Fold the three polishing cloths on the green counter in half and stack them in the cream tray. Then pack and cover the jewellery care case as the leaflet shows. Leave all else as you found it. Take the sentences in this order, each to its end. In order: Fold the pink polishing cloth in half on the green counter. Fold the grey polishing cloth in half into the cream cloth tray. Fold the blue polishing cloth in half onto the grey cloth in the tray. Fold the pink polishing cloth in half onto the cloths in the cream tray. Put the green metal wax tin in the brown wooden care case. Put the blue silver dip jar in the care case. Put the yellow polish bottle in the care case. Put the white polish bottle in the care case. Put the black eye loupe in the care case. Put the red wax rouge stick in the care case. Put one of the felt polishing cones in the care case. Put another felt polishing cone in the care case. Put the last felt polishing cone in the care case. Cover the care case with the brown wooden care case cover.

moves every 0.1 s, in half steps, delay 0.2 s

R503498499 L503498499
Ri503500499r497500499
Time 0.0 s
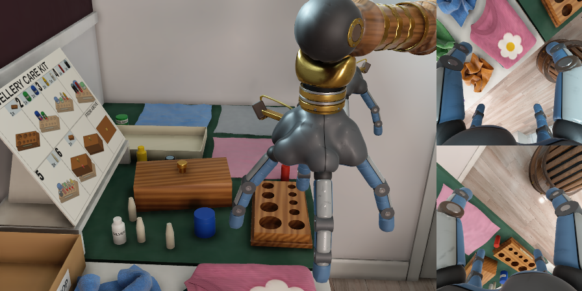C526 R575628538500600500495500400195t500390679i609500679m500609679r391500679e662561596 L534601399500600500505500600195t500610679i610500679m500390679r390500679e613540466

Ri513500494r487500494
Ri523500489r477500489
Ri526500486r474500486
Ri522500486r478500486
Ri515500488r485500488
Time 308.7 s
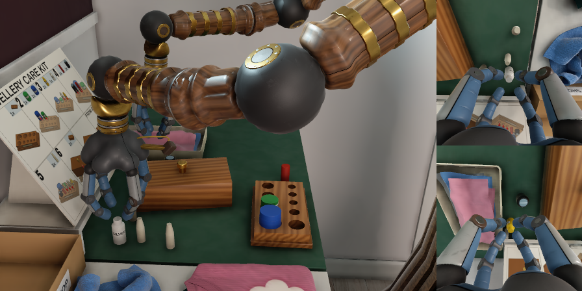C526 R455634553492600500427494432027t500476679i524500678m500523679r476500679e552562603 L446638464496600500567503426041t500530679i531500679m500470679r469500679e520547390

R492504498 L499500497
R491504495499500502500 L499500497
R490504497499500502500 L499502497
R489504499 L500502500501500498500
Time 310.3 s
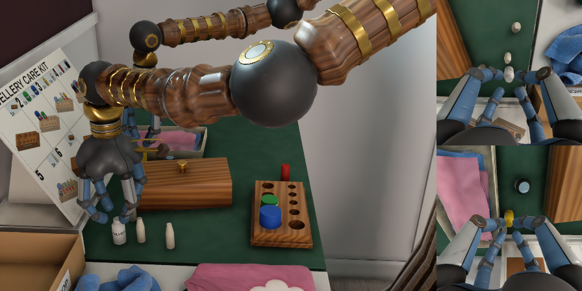C526 R445639552488599500426491433027t500476679i524500678m500523679r476500679e547561598 L444641465500600500567500426041t500530679i531500679m500470679r469500679e519547393

L503498499
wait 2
L503500499
R503500499 L503502499
R502504501 L503506499
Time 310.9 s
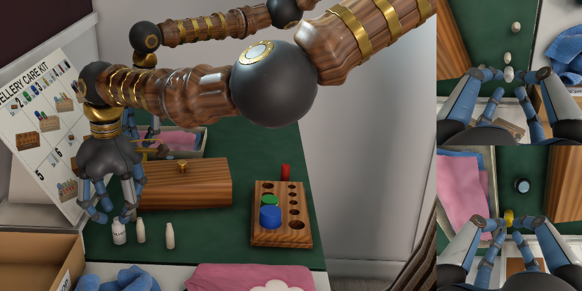C526 R445640552488599500426491433027t500476679i524500678m500523679r476500679e547561598 L444641464500600500567500426041t500530679i531500679m500470679r469500679e519547394

R500504500 L503508499
R501504498 L503510499e494498512
R501504498501500503500 L503510499
R503506499e493496496 L501508498
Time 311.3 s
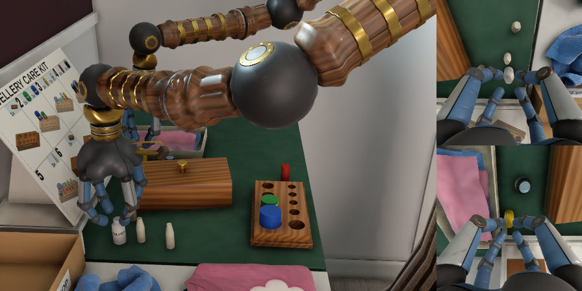C526 R445641552488599500426491433027t500476679i524500678m500523679r476500679e547561597 L444642464500600500567500426041t500530679i531500679m500470679r469500679e519547394

R503506499 L503510499
R503504499 L503510499
R503504499 L503510499
R500506500 L502508501
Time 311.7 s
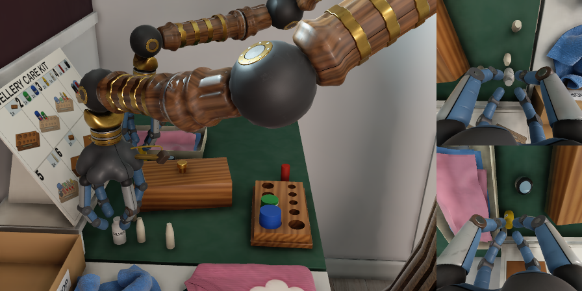C526 R445642552487599500426491433027t500476679i524500678m500523679r476500679e547561598 L444644464500600500567500426041t500530679i531500679m500470679r469500679e519547395

R500506500 L502510501
R503504499 L503510499
R503504499 L503510499
R503506499 L503508499
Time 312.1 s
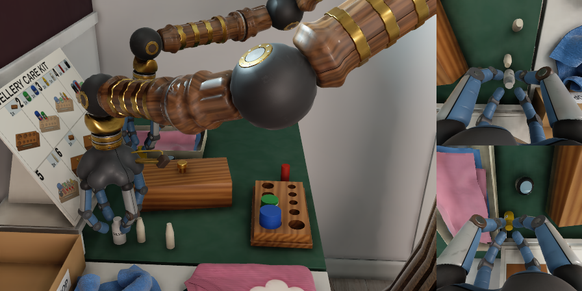C526 R444644552487599500426491433027t500476679i524500678m500523679r476500679e547562597 L444647465500600500567500426041t500530679i531500679m500470679r469500679e519548396

R503506499 L503508499
L503506499
R502500501 L503504499
hold
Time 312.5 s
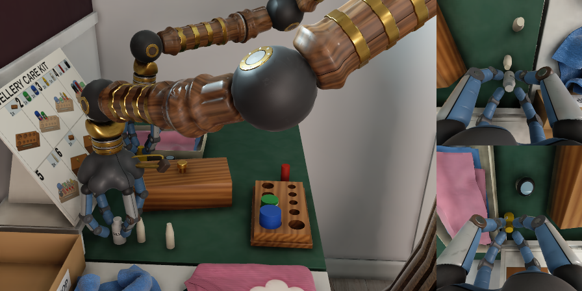C526 R444646552487599500426491433027t500476679i524500678m500523679r476500679e548562596 L444650465500600500567500426041t500530679i531500679m500470679r469500679e519550397

hold
hold
Rt500505500i496500500m500496500r504500500 Lt500496500i495500500m500505500r505500500
Rm500495500r505500500 Lt500495500i494500500
Rt500505500i496500500m500495500r505500500 Lt500495500i494500500m500506500r505500500
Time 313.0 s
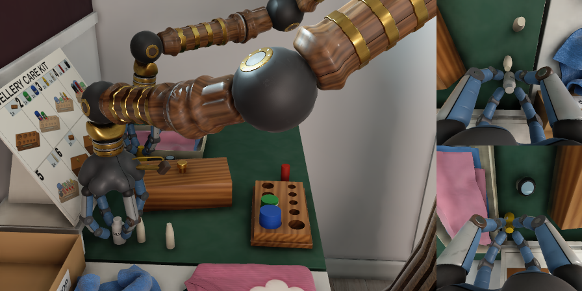C526 R444646552487599500426491433027t500476679i524500678m500523679r476500679e548562596 L444651465500600500567500426041t500530679i531500679m500470679r470500679e520550397

Rt500505500i495500500m500495500r505500500 Lt500495500i494500500m500506500r506500500
Rt500505500m500495500r505500500 Lt500495500i494500500m500506500r505500500
Rt500503500i495500500m500494500r505500500 Lt500495500i494500500m500506500r506500500
Rt500500499i500500499m500499499r506500499 Lt500499499i496500499m500503499r506500499
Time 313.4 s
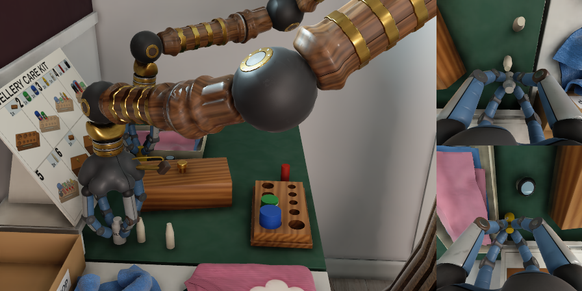C526 R444646552487599500426491433016t500483679i519500679m500518679r482500679e548562596 L444651465500600500567500426027t500524679i524500680m500476679r476500679e520550397

Rt500505497i494500497m500493496r506500497 Lt500496498i493500497m500506497r506500497
R501500498t500510495i487500493m500486492r512500493 Lt500492495i487500492m500513492r512500493
Rt500511494i485500492m500484491r513500492 Lt500490495i484500491m500515492r514500492
Rt500510495i486500493m500486492r511500493 Li486500492m500513493r512500493
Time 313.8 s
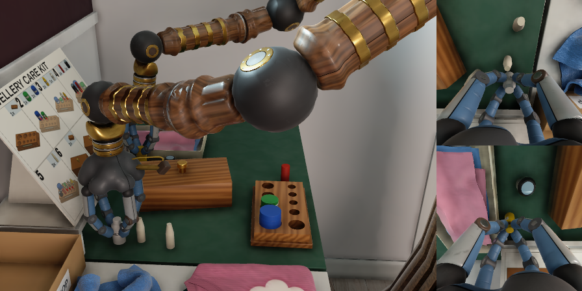C526 R444646552487599500426491433015t500483679i518500679m500517680r485500680e548562596 L444650465499600500567500426024t500523679i522500680m500478680r478500680e519550397

R503498499
hold
hold
hold
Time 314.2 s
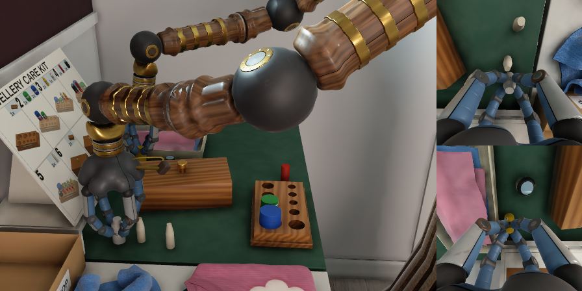C526 R444646552487599500426491433012t500484679i517500679m500516679r485500678e547562596 L444651465500600500567500426022t500521678i521500679m500479679r479500679e520550397

hold
R503492499i486500492m500485492r512500493 L503494499
R503482499t500510495i485500492r513500493 L503488499
R504468500t500511494i485500491 L501480498
R508456497m500484491 L503472499
R514448494i484500491r513500492 L503466499
